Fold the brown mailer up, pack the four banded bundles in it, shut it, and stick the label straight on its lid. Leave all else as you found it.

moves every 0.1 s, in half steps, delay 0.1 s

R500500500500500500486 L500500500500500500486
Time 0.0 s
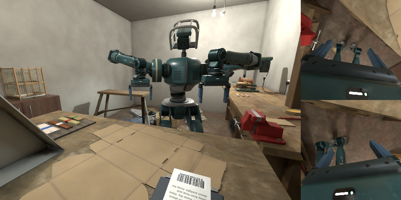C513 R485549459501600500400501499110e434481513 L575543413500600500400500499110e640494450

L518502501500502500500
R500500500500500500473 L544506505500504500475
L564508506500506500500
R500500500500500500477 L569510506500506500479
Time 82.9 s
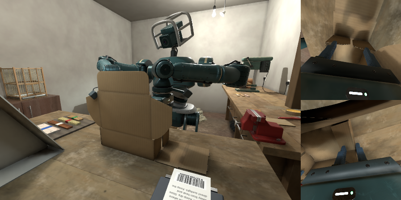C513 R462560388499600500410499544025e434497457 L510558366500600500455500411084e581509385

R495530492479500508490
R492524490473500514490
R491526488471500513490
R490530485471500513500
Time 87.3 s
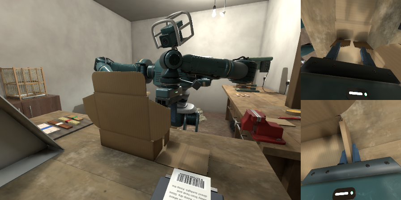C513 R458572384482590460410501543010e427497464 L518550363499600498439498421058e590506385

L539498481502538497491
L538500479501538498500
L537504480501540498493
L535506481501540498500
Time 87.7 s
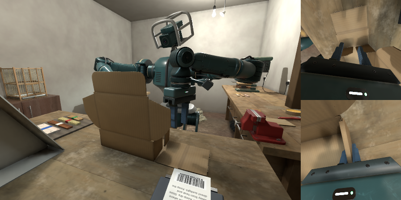C513 R458572384482590460410501543010e427497464 L525549359500600499422500438044e594506386

L535508481501540498494
L536510479500538500500
L535512481500538500493
L535512481500540500500
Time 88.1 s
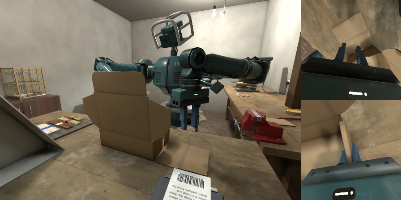C513 R458572384482590460410501543010e427497464 L533551355500600499406500466027e601507387

L535510481500540500494
L535512481500540500500
L535514481501538498494
L534518483501540498500
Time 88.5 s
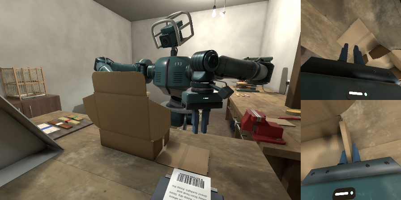C513 R458572384482590460410501543010e427497464 L541553351500600499400500494014e606508388

L531524484500540500496
L528538484500540500500
L527550486500538500494
L526566488500538500500
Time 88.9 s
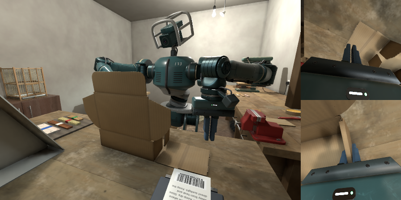C513 R458572384482590460410501543010e427497464 L547559348500600500403500522001e610510389

L521572489500536500500
L511550493500524500500
L504520498
hold
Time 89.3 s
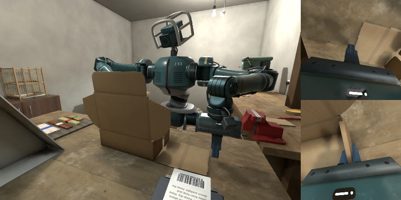C513 R458572384482590460410501543010e427497464 L551570346500600500409500542000e611514390

hold
L499510497
L499522495500502500500
L499528495
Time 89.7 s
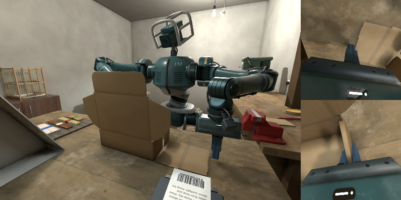C513 R458572384482590460410501543010e427497464 L551572345500600499409500542000e611515390

L499526495500502500500
L494516499500502500500
L489506503
L484502507
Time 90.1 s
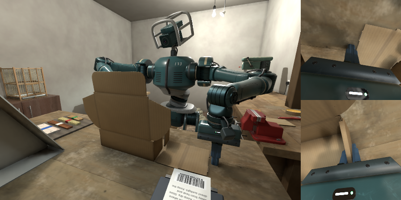C513 R458572384482590460410501543010e427497464 L550576345500600500410501544000e610516389

L483502509
L487502506
L491502504
L491498504
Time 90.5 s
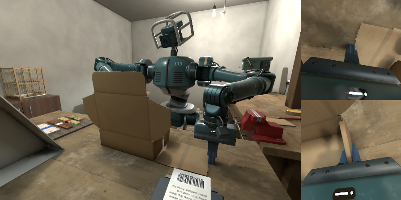C513 R458572384482590460410501543010e427497464 L548576346501600499410501544000e609516389

L491496504
L491488504
L492480502
L489474503
